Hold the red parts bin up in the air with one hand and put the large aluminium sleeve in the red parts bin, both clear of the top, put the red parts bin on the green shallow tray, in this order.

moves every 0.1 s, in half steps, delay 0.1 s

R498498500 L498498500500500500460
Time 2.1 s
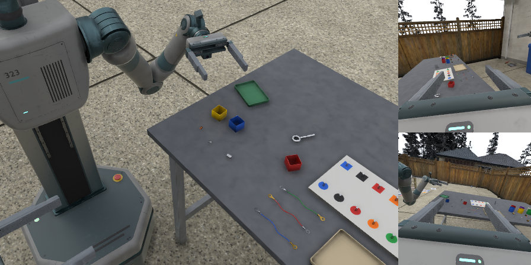C547 R443656330576507564565499424128e348709330 L521674471540507409409496460128e446739544

L506504497502498502460
L517516493507496505460
L536534484514494512460
L554552474523490516460
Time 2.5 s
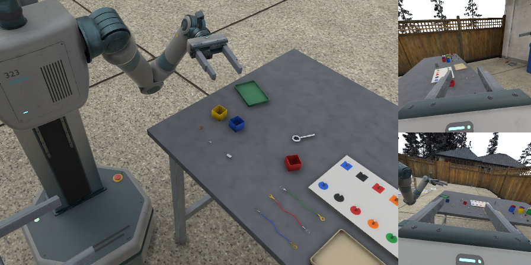C547 R443656329576507564565499424128e348709330 L522675470541509409409495458064e447738544

L569564464530486523480
L576570459535484525500
L573568455537482528500
L569566454537482528500
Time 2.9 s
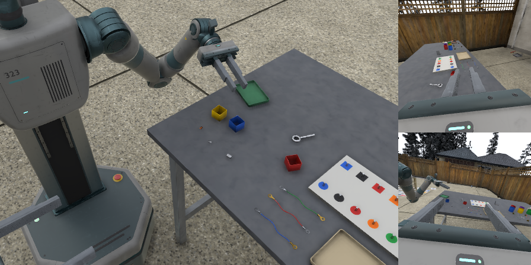C547 R443656329576507564565499424128e348709330 L533685464545528415413492452030e456734548

L557558452537482528500
L546552449537482528500
L532548448539482528500
L518544448539482528500
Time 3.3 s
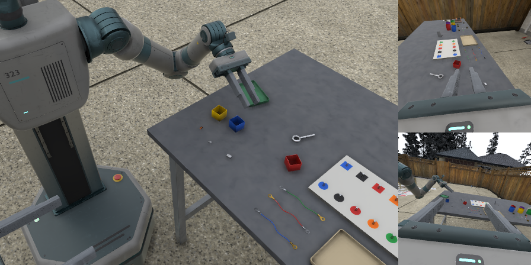C547 R443656330576507564565499424128e348709330 L542695455545552428419490442030e474724550

L502542451539482528500
L486542456537482528500
L471544462537482528500
L458546467537482528500
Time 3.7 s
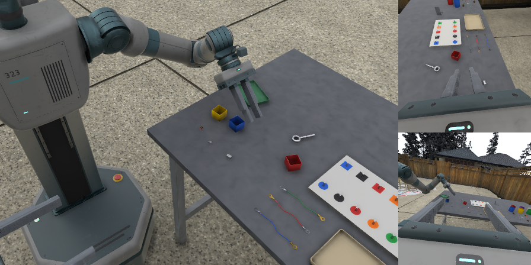C547 R443656329576507564565499424128e348709330 L543703447542572445427491432030e495709548

L447548473537484526500
L439548476535486526500
L435548479530486523500
L432546473526488522500
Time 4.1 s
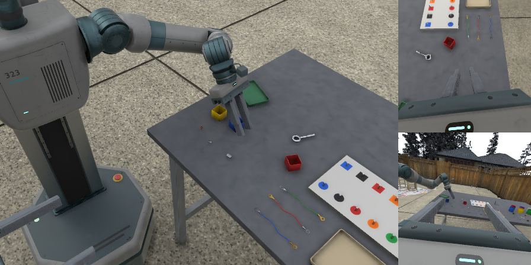C547 R443656329576507564565499424128e348709330 L535711442535587465434496425030e512692543

L434542469521490517500e553486416
L444532471517494513500e538504425
L459522477e523510443
L476512488505498505500e513506467
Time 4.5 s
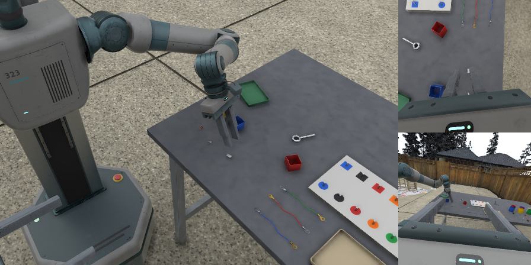C547 R443656329576507564565499424128e348709330 L526718438529593478439500421030e521686531

R496498503 L487504494
hold
hold
hold
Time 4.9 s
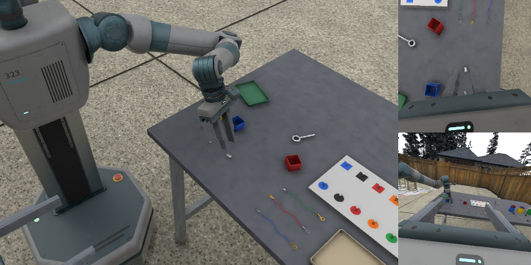C547 R443656330576507564565499424128e348709330 L524719437527594480440500420030e522687527

hold
hold
L496496501
hold
hold
R496498501 L496498503
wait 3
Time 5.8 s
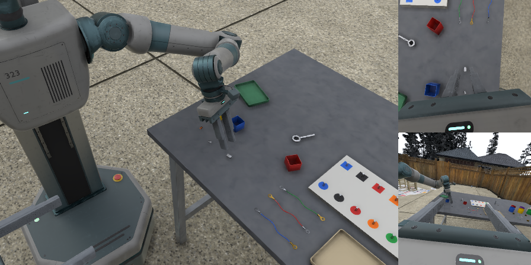C547 R443656330576507564565499424128e348709330 L523719437527594479440500420030e522686527

L500510498e503490504
L501524496e502484512
L505540493e500488510
L507548493e494506511
L507546493
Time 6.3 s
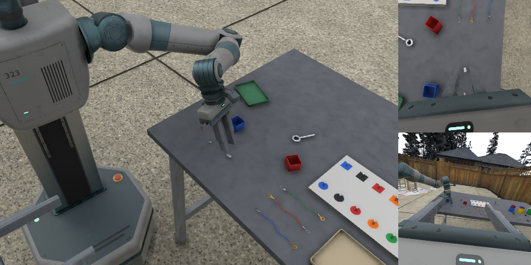C547 R443655330576507564565499424128e348709330 L524722436527594480440500420030e523684529

L505540495
L505530495
L504524497
L502514498
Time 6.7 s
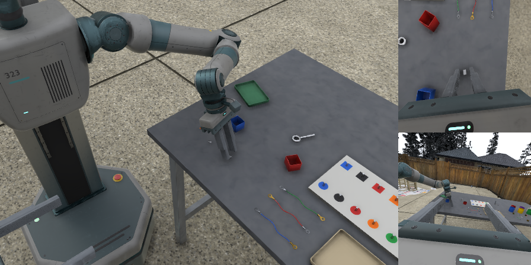C547 R443656330576507564565499424128e348709330 L525729435527594480440500420030e521687530

hold
hold
hold
hold
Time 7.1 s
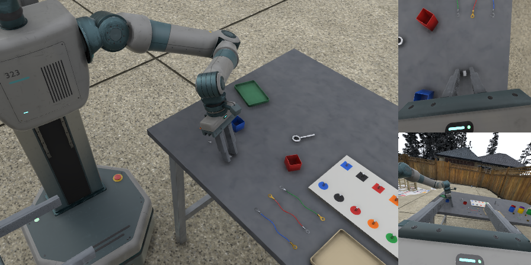C547 R443656330576507564565499424128e348709330 L526731434527594479440500420030e521688530

L498498500500502500470
hold
hold
hold
L498490500500496500500
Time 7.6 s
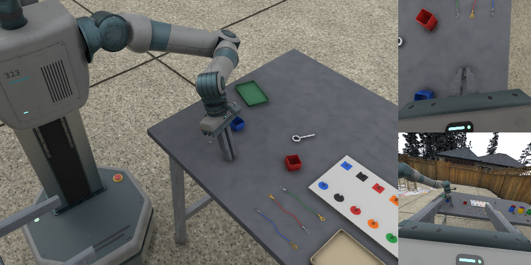C547 R443656330576507564565499424128e348709330 L526731434527594479439500421010e521687530

L497476496500490500500
L495464493500482500500e513512459
L493460485500472498500e520510442
L491468481500464498500e523508431
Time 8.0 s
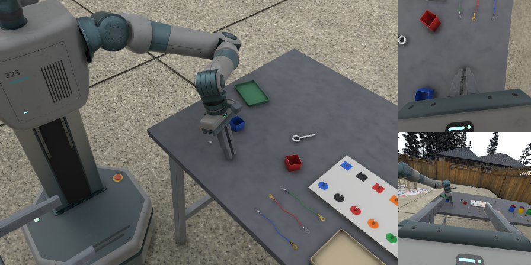C547 R443656330576507564565499424128e348709330 L525728434528594481444500417010e521688528

L490478479500458500500e521512423
L488490478500454500500e521510421
L490496477500452500500e519510422
L488498478500452500500e519500424
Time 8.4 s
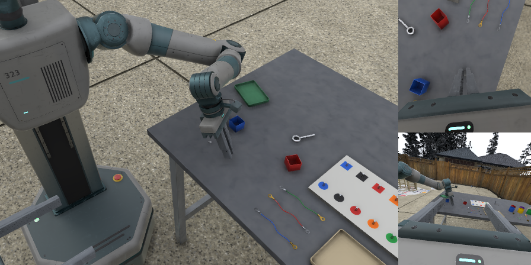C547 R443656330576507564565499424128e348709330 L524725430532594488465500406010e525690517

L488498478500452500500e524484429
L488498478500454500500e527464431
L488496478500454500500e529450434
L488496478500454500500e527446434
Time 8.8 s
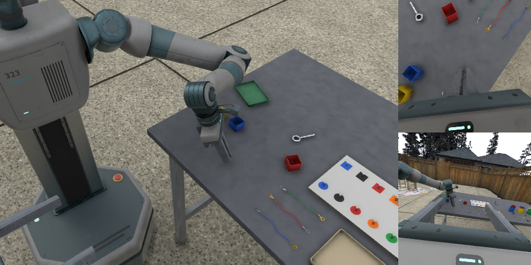C547 R443656330576507564565499424128e348709330 L522725427534594497490500400010e528688505

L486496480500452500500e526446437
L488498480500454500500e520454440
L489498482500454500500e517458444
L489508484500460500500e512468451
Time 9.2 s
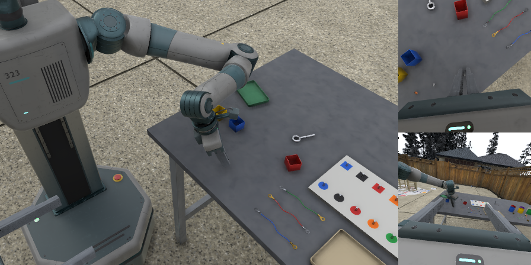C547 R442656329576507564565499424128e348709330 L521725423534594506516500401010e532679496

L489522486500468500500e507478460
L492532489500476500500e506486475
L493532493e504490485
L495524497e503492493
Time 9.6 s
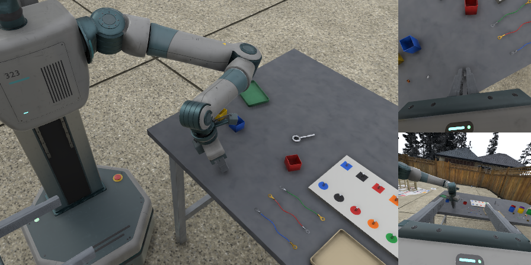C547 R442656329576507564565499424128e348709330 L519728421532594512534500406010e534675489

hold
hold
hold
hold
R506504511498500502460 L498498502500500500540
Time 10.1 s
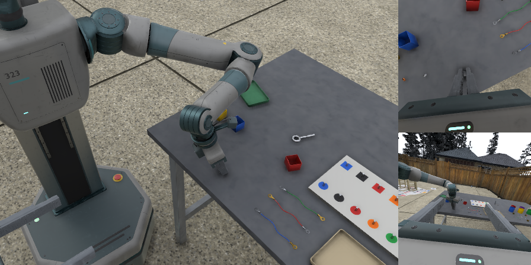C547 R442656330576507564565499424128e348709330 L519731420532594512535500406010e534674488

R516512522497502505460 L498498502500500500540
R529524540493504509460 L498498502500500500537
R540534554492506514460 L498496500
R552544568489506518460 L496480499e505480491
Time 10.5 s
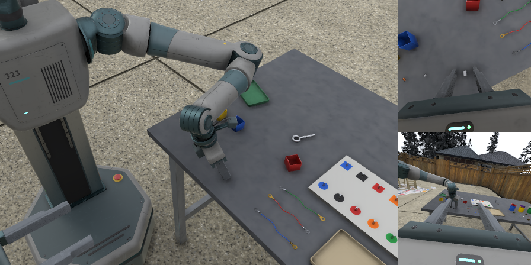C547 R445657332577510564564499423083e349710331 L519731420532594512535500406065e534674488

R560552577487508520477 L493460497500498500500e510458488
R565554582486508523500 L494428499496494501500e515422493
R563556585486508523500 L500408500492488503500e515404504
R563554583486508523500 L517420505485478507500e512400532
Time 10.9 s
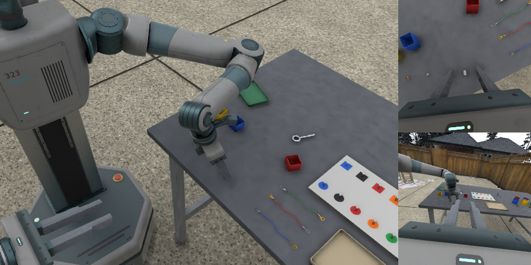C547 R454665343577522560561501421030e351712332 L519726420532594512536500407068e535668487

R563556585486508523500 L534448510480468512500e504428560
R563556585486508523500e553502515 L549476516474462515500e498458582
R565556584486508523500 L556488517472458515500
R563554585486508523500 L558492517472458515500
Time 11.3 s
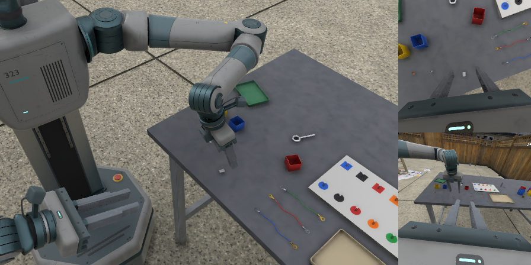C547 R465674356576536554557503418030e358711334 L523716421525596507550494413068e537655495

R563554583486510523500 L557492515472458515500
R561554581486510523500 L557492515472458515500
R561556581488508522500 L557492515472460513500
R561554581486508523500e579488533 L560492516472458513500
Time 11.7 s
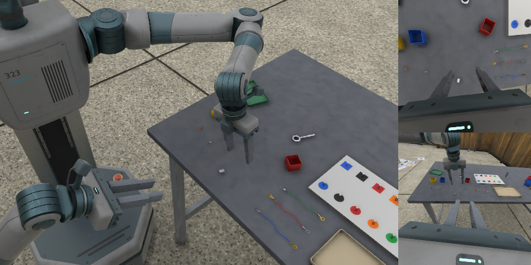C547 R476684370573550547553504415030e368711337 L533715423516599497569487429068e535654509

R563554583486508523500 L560492516472458513500
R563552583486508523500 L559490514472458513500
R561554583486510523500 L559490514472460513500
R561554581486510523500 L561490514472458513500
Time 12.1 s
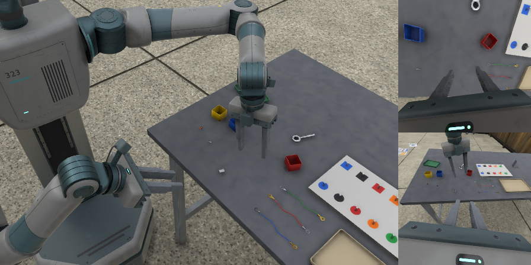C547 R487693382567562540549504413030e381708342 L542715426510598485585484449068e532653520

R559554581486508523500 L561490514472458513500
R561552581486508523500 L561490514472458513500
R559552583486508523500e588476566 L562492516472458513500
R561552583486508523500 L562498516472458513500
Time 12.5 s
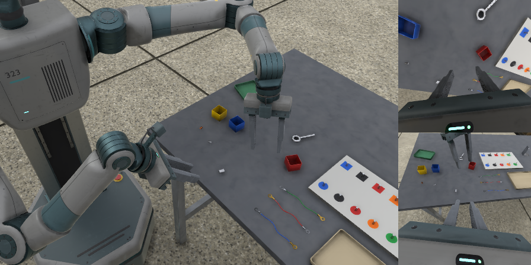C547 R497702395560573532544504410030e394705350 L553713428507596472595485472068e529652529

R559552583486508523500 L563502514472458513500
R556550580487508520500e579452559 L561510514472460513500
R553546572487508520500e574442550 L561516514472460513500
R545540561489508516500e564438540 L557518515474464513500
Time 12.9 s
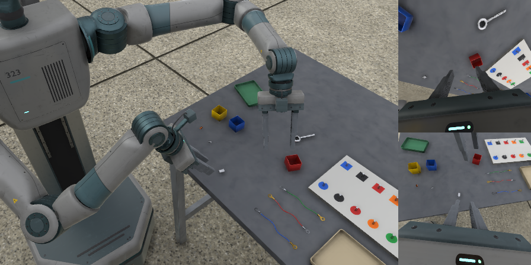C547 R508711409551583524540502408030e408700360 L563714430507591460600491497068e526651536

R537532552490506514500e554440533 L549516512477468510500
R527522538493504509500e541454527 L538512510483476507500
R517514528495504507500 L523508506489482506500
R509506517 L513502504
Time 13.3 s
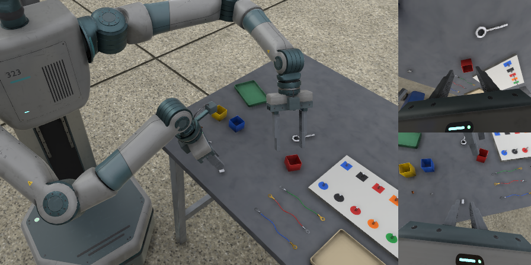C547 R515717418544588517536500407030e418690366 L572717432510586450599498516068e524651540

R503502508
hold
hold
hold
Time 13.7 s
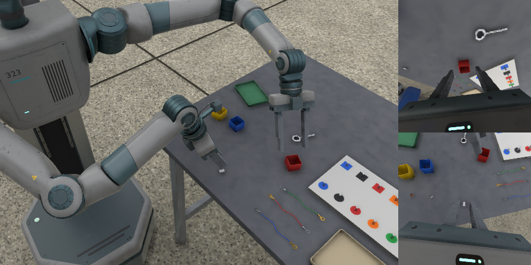C547 R516718419542589516535500406030e420689368 L574718432511585448598500521068e524651540

hold
hold
R496496501
hold
hold
R496496501
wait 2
R500510500 L499510494
R502526502 L500524488
R506542501 L501538480
